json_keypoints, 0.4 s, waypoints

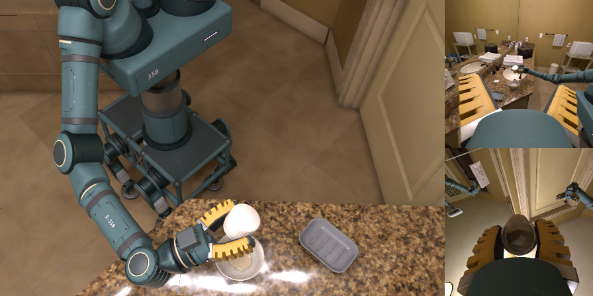R 654 -301 202, 43 82 38, -88 47 1, 49. L 541 194 470, 18 -98 -7, -98 -18 -11, 87. Camera 834 -550 890, -39 42 -82, 72 70 2
{"right": {"points": [602.3, -398.6, 155.9, 685.0, -317.0, 201.6, 623.7, -284.6, 202.1]}, "left": {"points": [519.0, 312.0, 478.3, 488.9, 185.0, 464.1, 593.5, 203.9, 475.5]}}

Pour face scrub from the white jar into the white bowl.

{"right": {"points": [602.5, -398.5, 378.3, 680.7, -313.9, 423.1, 627.9, -286.1, 423.1]}, "left": {"points": [518.3, 312.9, 478.3, 488.1, 185.8, 464.3, 592.8, 204.8, 475.7]}}
